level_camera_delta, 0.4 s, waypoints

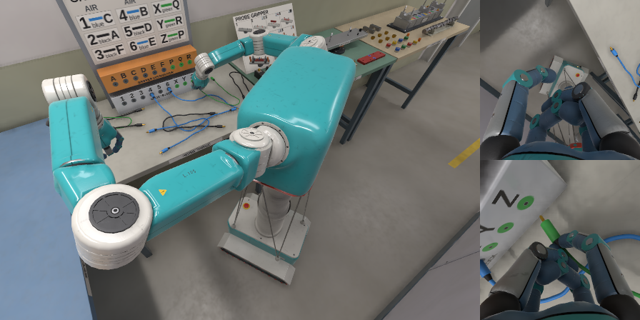R -207 704 1044, -28 84 45, 46 53 -71, 0, tips 0 16 96, 7 0 121, 0 -16 73, -8 0 121. L -350 482 408, -13 98 15, -67 -20 72, 0, tips 0 -16 97, 15 0 123, 0 15 73, -15 0 123. Base. Camera 1597, 1 78 62, 100 -1 0

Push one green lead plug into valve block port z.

R495494507502499501500t500507487i488500493m500499506r514500491 Lt500493488i500500500m500501505r500500500
